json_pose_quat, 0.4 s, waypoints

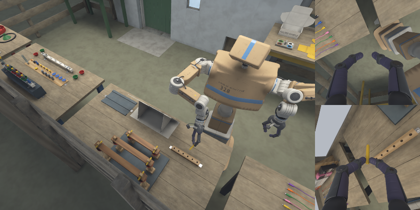R 507 -126 1078, 61 11 -79, -61 -56 -55, 5, tips 0 -11 146, 0 11 146. L 307 263 1203, 2 4 -100, -53 -85 -5, 20, tips 0 19 146, 0 -18 147. Base. Camera 1079 -74 2200, -54 -30 -79, -45 89 -4
{"right": {"position": [0.507, -0.126, 1.078], "rotation": [0.197, -0.844, 0.424, -0.261], "gripper": 0.005, "thumb": [0.000, -0.011, 0.146], "index": [0.000, 0.011, 0.146]}, "left": {"position": [0.307, 0.263, 1.203], "rotation": [0.022, -0.961, 0.274, -0.005], "gripper": 0.020, "thumb": [0.000, 0.019, 0.146], "index": [0.000, -0.018, 0.147]}, "base": [0.000, 0.000, 0.000]}

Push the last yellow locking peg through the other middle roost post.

{"right": {"position": [0.508, -0.133, 1.087], "rotation": [0.175, -0.865, 0.368, -0.293], "gripper": 0.000, "thumb": [0.000, -0.003, 0.143], "index": [0.000, 0.000, 0.142]}, "left": {"position": [0.308, 0.262, 1.203], "rotation": [0.021, -0.962, 0.272, -0.005], "gripper": 0.021, "thumb": [0.000, 0.018, 0.145], "index": [0.000, -0.019, 0.147]}, "base": [0.000, 0.001, 0.000]}
